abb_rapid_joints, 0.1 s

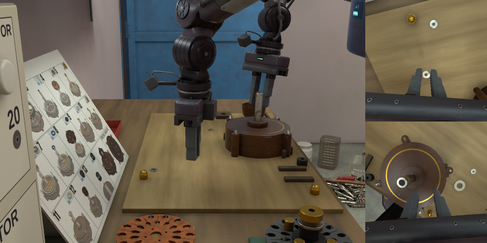R joints 106 29 -111 129 -65 -6 -31, 359 -47 960, 15 13 -98, 63 -78 0, 28. L joints 101 30 -120 86 -66 11 -52, 534 178 907, 0 0 -100, -30 -95 0, 16. Torso joints 760. Base. Camera 552 954 1214, 0 -96 -29, -100 0 0
T_ROB_R: MoveAbsJ [106.2,28.9,-110.6,128.8,-65.5,-6.5,-31.2], vmax, fine, tool0;
T_ROB_R: g_MoveTo 28.2;
T_ROB_L: MoveAbsJ [100.9,30.0,-120.2,85.8,-65.9,10.6,-51.7], vmax, fine, tool0;
T_ROB_L: g_MoveTo 15.9;
Set_torso [759.8];
Set_base [0.0,0.0,0.0];

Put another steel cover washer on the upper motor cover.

T_ROB_R: MoveAbsJ [106.9,32.1,-113.0,121.1,-66.0,-1.4,-37.3], vmax, fine, tool0;
T_ROB_R: g_MoveTo 27.9;
T_ROB_L: MoveAbsJ [101.4,29.6,-116.4,92.8,-69.0,8.9,-39.9], vmax, fine, tool0;
T_ROB_L: g_MoveTo 9.1;
Set_torso [761.2];
Set_base [-0.1,0.0,0.0];
